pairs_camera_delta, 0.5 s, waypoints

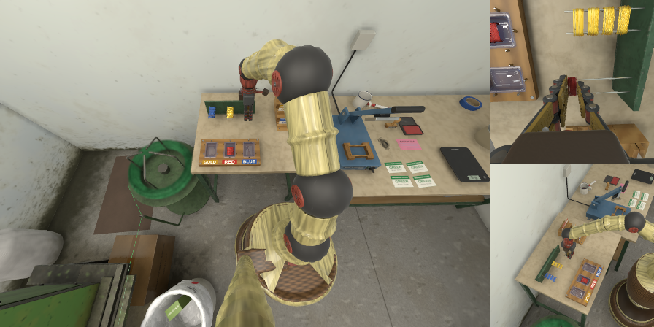R 16 -264 912, 0 43 90, -2 -90 43, 16. Base. Camera 1608, 0 -44 -90

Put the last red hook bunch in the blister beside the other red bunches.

position x=+1 y=+8 z=-7 rotation rx=-0.1 ry=+0.0 rz=+0.0 grip=-2 | base forward=+1 left=+0 turn_left=+0.0
